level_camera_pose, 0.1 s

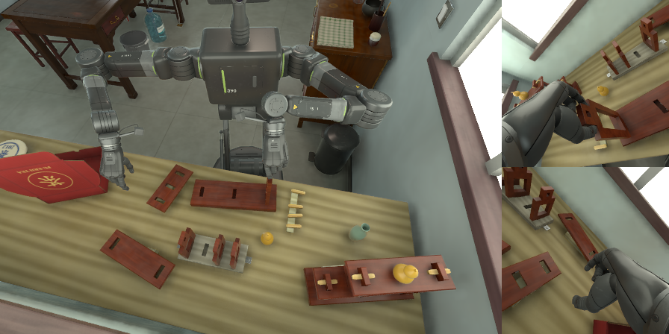R -451 779 414, 0 100 0, 1 0 -100, 37, tips 15 11 124, 15 83 126, 6 44 75, -10 40 66, -21 39 60. L 62 700 406, 9 100 -1, 4 1 100, 25, tips 14 -18 125, 16 -70 125, 6 -45 63, -10 -43 56, -22 -42 51. Base. Camera 947, -1 86 51, 100 1 0
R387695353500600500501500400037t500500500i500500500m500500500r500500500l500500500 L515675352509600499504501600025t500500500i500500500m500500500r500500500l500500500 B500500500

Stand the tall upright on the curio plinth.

L515676351509600499504501600010t501484497i502515496
